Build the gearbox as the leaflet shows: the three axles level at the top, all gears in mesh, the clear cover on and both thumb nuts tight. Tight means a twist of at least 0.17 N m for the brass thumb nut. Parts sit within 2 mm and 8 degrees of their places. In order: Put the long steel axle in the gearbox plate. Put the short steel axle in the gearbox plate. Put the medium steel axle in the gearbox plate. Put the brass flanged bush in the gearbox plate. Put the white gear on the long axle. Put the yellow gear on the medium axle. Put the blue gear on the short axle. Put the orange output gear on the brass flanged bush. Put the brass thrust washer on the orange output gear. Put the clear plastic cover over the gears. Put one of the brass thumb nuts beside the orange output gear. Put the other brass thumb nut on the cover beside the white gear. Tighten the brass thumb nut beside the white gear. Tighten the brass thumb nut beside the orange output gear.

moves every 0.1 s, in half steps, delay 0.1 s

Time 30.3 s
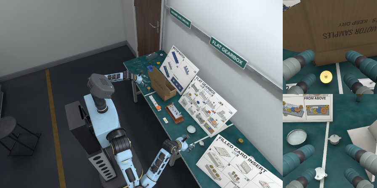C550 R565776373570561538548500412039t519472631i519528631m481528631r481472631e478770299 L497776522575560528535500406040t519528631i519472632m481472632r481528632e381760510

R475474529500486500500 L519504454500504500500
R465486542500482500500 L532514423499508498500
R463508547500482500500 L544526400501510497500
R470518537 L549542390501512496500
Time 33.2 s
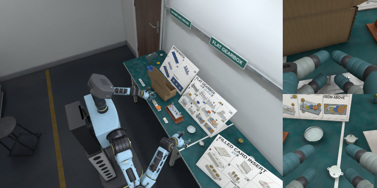C550 R559776381565560546557500418040t519472631i519528631m481528631r481472631e479771300 L512802497578558521526500403000t519509631i519492631m481489631r481514631e394778500

Lm500504500r500501500
Li500503500m500504500
Lt500498499i500503499m500501500r500499500
Lt500497498i500504498m500501499r500497499
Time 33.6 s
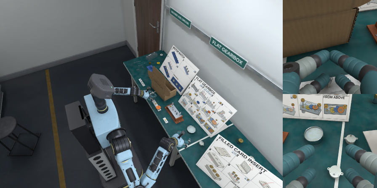C550 R559776381565560546557500418040t519472631i519528631m481528631r481472631e479771300 L512802497579558521526500403000t519506632i519493632m481493631r481515631e394778500

Lt500497499i500505498
Lr500498500
Lr500499500
hold
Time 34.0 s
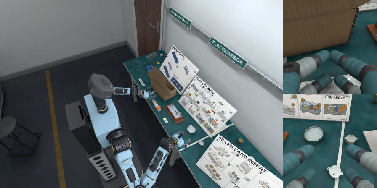C550 R559776381565560546557500418040t519472631i519528631m481528631r481472631e479771300 L512802497579558521526500403000t519506632i519493632m481494630r481513630e394778500

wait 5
Li500504498
hold
hold
hold
hold
Lt500499499i500502499
Lt500503499i500498499m500497500r500501500
Lt500508500i500494500m500493501r500501501
Lt500508500i500493500m500492501
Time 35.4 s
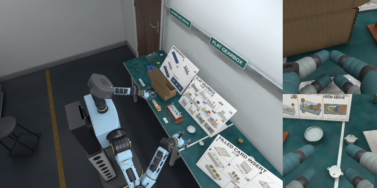C550 R559776381565560546557500418040t519472631i519528631m481528631r481472631e479771300 L512802497579558521526500403000t519507631i519492631m481493630r481513630e394778500

Lt500506500i500494500
Li500497500m500497500
Lm500499500
hold
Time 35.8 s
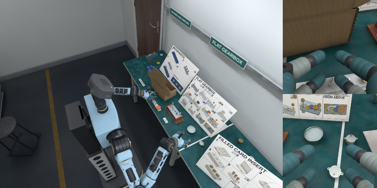C550 R559776381565560546557500418040t519472631i519528631m481528631r481472631e479771300 L512802497579558521526500403013t519515631i519486631m481486631r481514631e394778500

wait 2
Lt500495500i500505500m500505500r500494500
L497498497
Lt500495500i500506500e502494506
Lt500495500i500506500m500505500r500494500
Lt500495500i500506500m500505500r500495500
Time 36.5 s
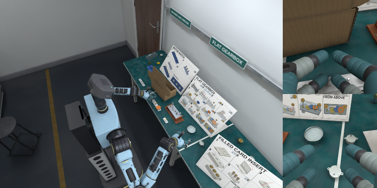C550 R559776381565560546557500418040t519472631i519528631m481528631r481472631e479771300 L512802497579558521526500403002t519510631i519491631m481490631r481509631e394778500

Lt500498499i500501499m500501499r500498499
Li500502498m500502498r500497498
Lm500502498
Li500502499
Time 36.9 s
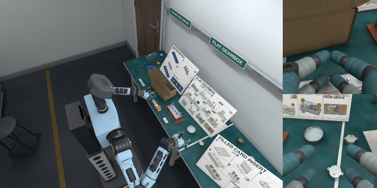C550 R559776381565560546557500418040t519472631i519528631m481528631r481472631e479771300 L512802497579558521526500403000t519507631i519493631m481490631r481508631e394778500

hold
hold
L497496499
L497490499
L497482499
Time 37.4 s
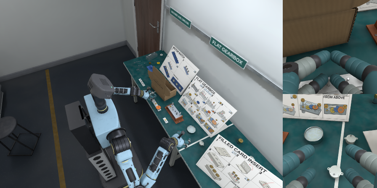C550 R559776381565560546557500418040t519472631i519528631m481528631r481472631e479771300 L512802497579558521526500403000t519508631i519493631m481490631r481508631e394778500

L499472498
L507458487500498500500
L514446471500496500500
L531438440500492500500
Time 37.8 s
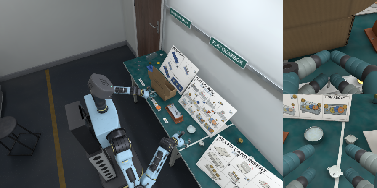C550 R559776381566560546557500418040t519472631i519528631m481528631r481472631e479771300 L512798496578558521527500404000t519508631i519493631m481490631r481508631e395777501

L547438410500488500500e604546451
L560446383500484500500e629550430
L565454368500482500500e640544412
L568468363500482500500e637532402
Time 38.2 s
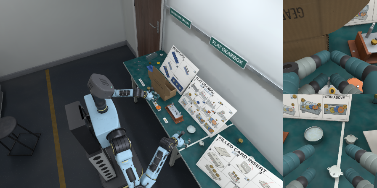C550 R559776381566560546557500418040t519472631i519528631m481528631r481472631e479770300 L520789483577559526533500406000t519508631i519493631m481490631r481508631e408784495

L565478366500484500500e624520400
L554488385499488498500e599508414
L541494410501492497500
L524498444
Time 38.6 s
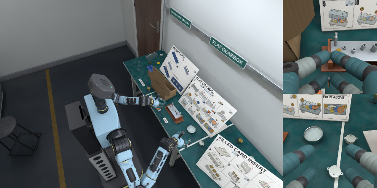C550 R559777381565560546557501418040t519472631i519528631m481528631r481472631e479770300 L530786464574559533541500409000t519508631i519493631m481490631r481508631e428788480

L512500471
hold
hold
hold
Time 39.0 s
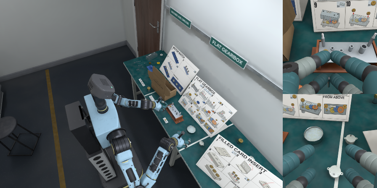C550 R559776381565560546557501418040t519472631i519528631m481528631r481472631e479771300 L533786458574558534542500409000t519508631i519493631m481490631r481508631e433788475

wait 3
L497500503
L497500505
hold
hold
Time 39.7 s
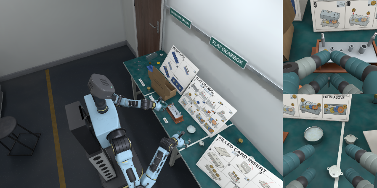C550 R559777381565560546557501418040t519472631i519528631m481528631r481472631e479771300 L533786459574558534542500409000t519508631i519493631m481490631r481508631e433788475

hold
hold
L517496507499500498500
L540494515502500493500
L569494526505500488500
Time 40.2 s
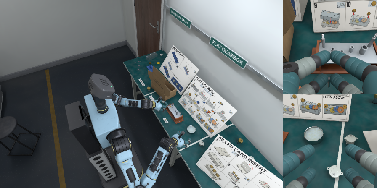C550 R559776381565560546557501418040t519472631i519528631m481528631r481472631e479771300 L535786459574557534542500409000t519508631i519493631m481490631r481508631e434787475

L588498533505500482500e537480503
L588506533505500482500e535478504
L576510528505500484500e530482503
L553516521505500488500
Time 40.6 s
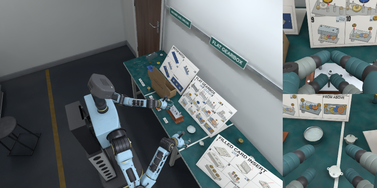C550 R559777381565560546557501418040t519472631i519528631m481528631r481472631e479770300 L547786464578551536542499409000t519508631i519493631m481490631r481508631e439785475

L531520513
L514516506500502494500
hold
hold
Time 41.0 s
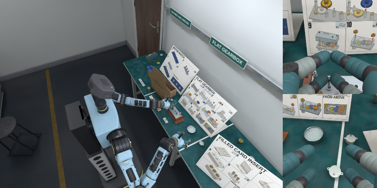C550 R559777381565560546557501418040t519472631i519528631m481528631r481472631e479771300 L553789466580547537542499409000t519508631i519493631m481490631r481508631e441784475

hold
L498498501500500500500
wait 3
L496500501502500499500
L496502501506500498500
L496506501
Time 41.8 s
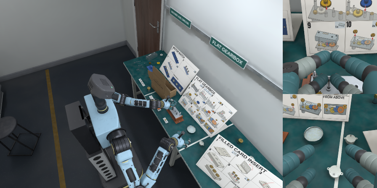C550 R559777381565560546557501418040t519472631i519528631m481528631r481472631e479771300 L553789466580547536542499409000t519508631i519493631m481490631r481508631e441784475

L498508501
hold
L498504501
hold
